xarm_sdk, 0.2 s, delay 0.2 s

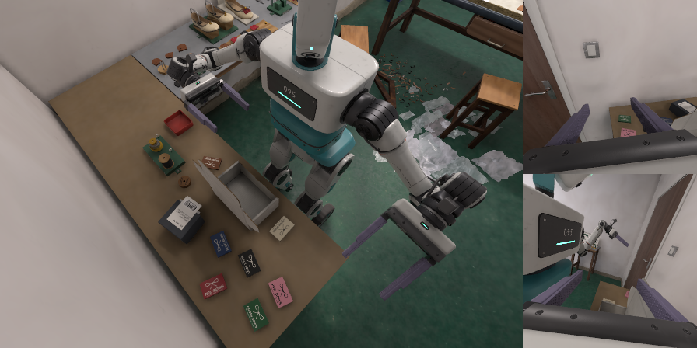R 310 -102 351, -5 99 -16, 99 7 13, 128. L 395 468 386, 92 -9 -38, -6 -99 9, 96. Base. Camera 587 391 990, -28 -37 -88, -73 68 -5
right.set_servo_cartesian([309.8, -101.7, 351.1, 139.7, -78.1, 133.5])
right.set_gripper_position(850)
left.set_servo_cartesian([394.5, 468.3, 385.6, 166.2, -66.8, 9.1])
left.set_gripper_position(639)
base.move(0.0, 0.0, 0.0)

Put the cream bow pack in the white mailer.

left.set_servo_cartesian([417.7, 427.5, 298.2, 168.0, -56.5, 7.6])
left.set_gripper_position(506)
base.move(-0.1, 0.0, 0.0)
